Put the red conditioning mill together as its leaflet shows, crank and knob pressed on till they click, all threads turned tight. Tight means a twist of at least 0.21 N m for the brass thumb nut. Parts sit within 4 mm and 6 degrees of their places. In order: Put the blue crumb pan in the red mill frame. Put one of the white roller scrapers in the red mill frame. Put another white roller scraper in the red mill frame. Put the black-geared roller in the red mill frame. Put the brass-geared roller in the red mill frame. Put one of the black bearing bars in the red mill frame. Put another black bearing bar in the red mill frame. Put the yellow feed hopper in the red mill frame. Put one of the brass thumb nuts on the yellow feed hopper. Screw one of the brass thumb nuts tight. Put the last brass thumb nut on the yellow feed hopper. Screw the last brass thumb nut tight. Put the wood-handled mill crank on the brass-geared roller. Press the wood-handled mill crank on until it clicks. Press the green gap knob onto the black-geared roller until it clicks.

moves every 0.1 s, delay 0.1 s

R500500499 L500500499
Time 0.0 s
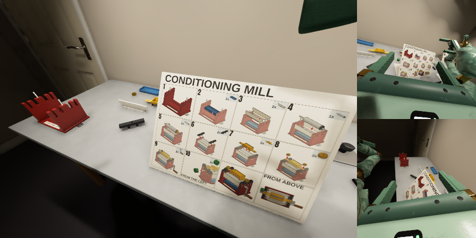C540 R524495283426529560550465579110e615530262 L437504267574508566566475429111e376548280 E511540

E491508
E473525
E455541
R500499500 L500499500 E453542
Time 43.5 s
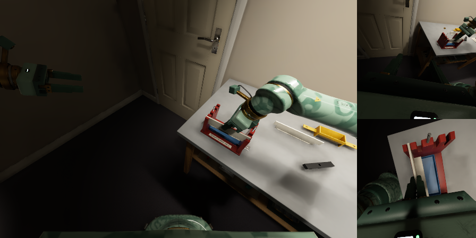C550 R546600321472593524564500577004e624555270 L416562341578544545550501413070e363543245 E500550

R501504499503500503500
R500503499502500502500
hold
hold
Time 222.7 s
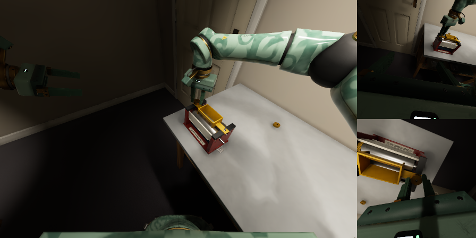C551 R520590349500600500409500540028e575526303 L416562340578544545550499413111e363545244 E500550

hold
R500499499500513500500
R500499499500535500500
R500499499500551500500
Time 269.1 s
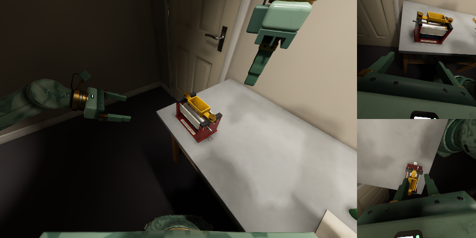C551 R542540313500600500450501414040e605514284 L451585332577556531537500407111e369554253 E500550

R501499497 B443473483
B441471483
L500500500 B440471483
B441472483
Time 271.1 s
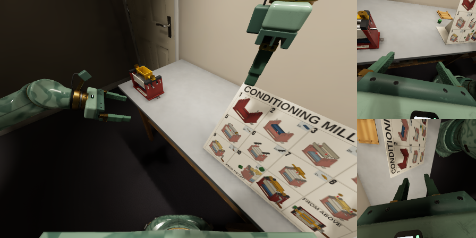C551 R542540312501600500450501414040e606514285 L451585332577556531537500407111e370554254 E500550

B466457485
B465456485
B464455485
B464456485
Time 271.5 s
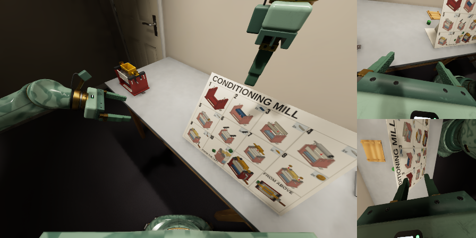C551 R542540313500600500450501414040e606514285 L451585333577556531537500407111e370554254 E500550

B465457485
B467459486
B470462487
B473466488
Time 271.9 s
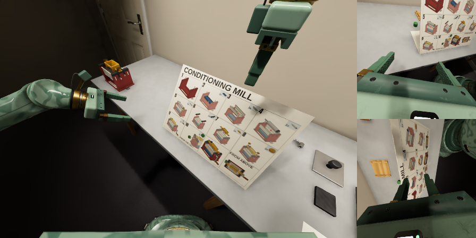C550 R542540313500600501450501414040e606514285 L451585333577556531537500407111e369554255 E500550

B476470490
B480475492
B485481493
B490487495
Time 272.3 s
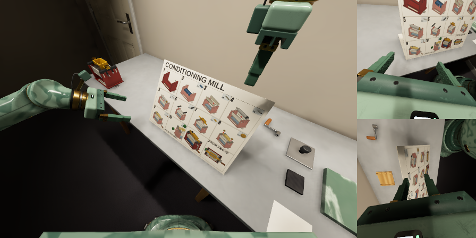C550 R542540313500600501450501414040e604514287 L451585333577556531537500407111e368554256 E500550

B494493498
hold
hold
hold
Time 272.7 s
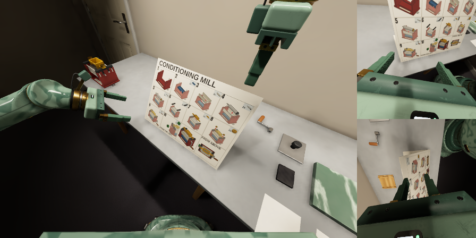C550 R542540313500600501450501414040e604514287 L451585333577556531537500407111e367554256 E500550

hold
hold
hold
hold
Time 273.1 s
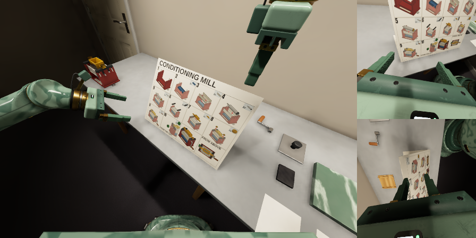C551 R542540313500600501450501414040e604514287 L451585333577556531537500407111e367554256 E500550

hold
R501499500500499500500
R502499501500496500500
R505499502500491501500
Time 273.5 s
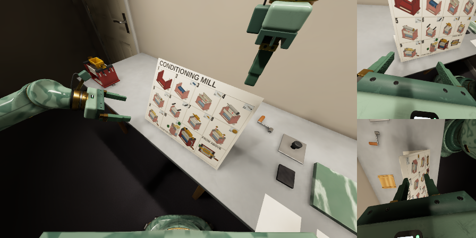C551 R543540313500600500451501413040e604514287 L451585333577556531537500407111e368554255 E500550

R510499505500483502500
R514499508500475503500
R517499510500469503500
R519498511501466504500
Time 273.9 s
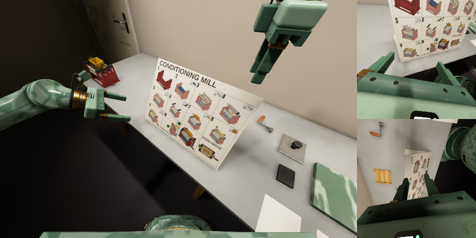C551 R547540316497600500477499403040e608513284 L451585333577556531537500407111e367554256 E500550

R520498511501465504500
R520498510501465503500
R519498511501464503500
R519498511501465503500
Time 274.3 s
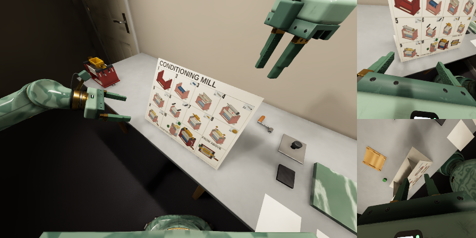C551 R555539320493600498528500404040e612512279 L451585333577556531537500407111e367554255 E500550

R519498511502465504500
R520498511502465504500
R520498511502465503500
R520499511503465503500
